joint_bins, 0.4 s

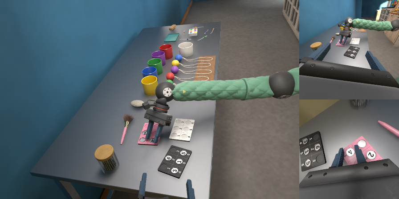R joints 60 5 -39 54 -113 72 -47, 1047 86 24, 19 65 -74, 96 -28 0, 33. L joints 32 31 0 90 102 -79 108, 868 356 179, 34 -93 -16, -91 -28 -30, 110. Torso joints 653. Camera 694 653 705, 40 -71 -58, -91 -37 -18

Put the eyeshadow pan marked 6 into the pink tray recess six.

131 128 128 128 132 134 124 77 128 128 128 128 128 128 128 255 128
